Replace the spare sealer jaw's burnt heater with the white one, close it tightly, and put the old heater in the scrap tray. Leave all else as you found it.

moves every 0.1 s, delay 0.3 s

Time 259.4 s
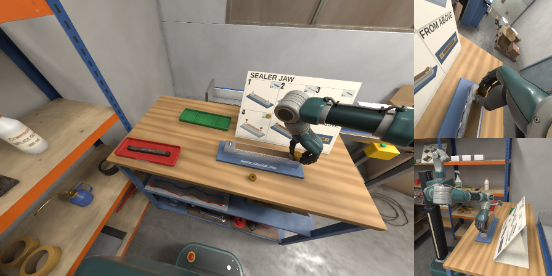C548 R586610326500600501592501460021t517530624i521566625m504566625r487562622l473564609e609538271

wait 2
R499499498499498499500t499515495i500491498m501496499
R500499497499496499500t500505499i500497500m500498500
R500499497500491499500t500499500i500501500m500501500r500501500l500501500
R500500498500485500500i500501500r500502500l500502500
R499500498500469500500t499499500i500502500m500503500r500503500l500503500
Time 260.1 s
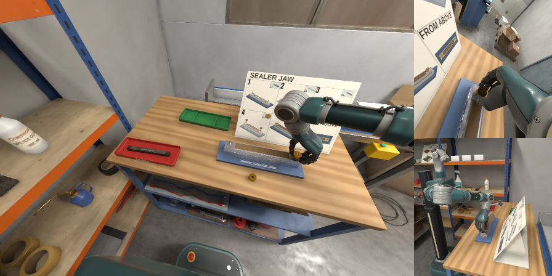C548 R586610326499600501592501460021t516530624i521566625m504566625r487562622l473564609e609538272

R499500499500453499500t499499500i500503500m500503500r500503500l500503500e516495472
R498499498500444499500t498494500i500506500m500506500r500507500l500507500
R498499498500442499500t498493499i500506500m500505500r500510500l500510500
R498499499500442499500i500503500e524509448
R498499499500441499500t499497500i500501500
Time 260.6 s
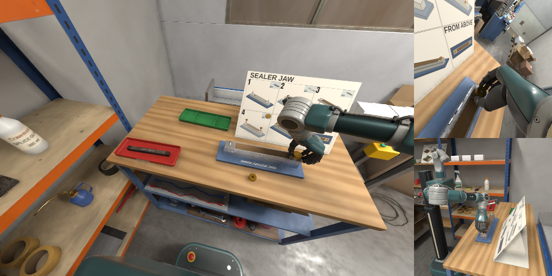C548 R586610326499600501600501499027t518526625i521568625m503568625r487565622l473567609e613537265

R497498499501441499500t499500500
R498499499501442499500l499500500e513517447
R499498500502448499500
R499498500502453500500
R498499499501456500500
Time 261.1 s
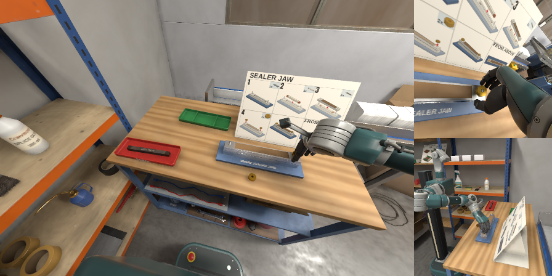C548 R586610325500600499556501583039t515519624i521574625m503573625r487575622l473576609e623542241

R499498500501458500500
R500498500501460499500
R500498500501461499500
R500499499501461500500
R499498500501460501500
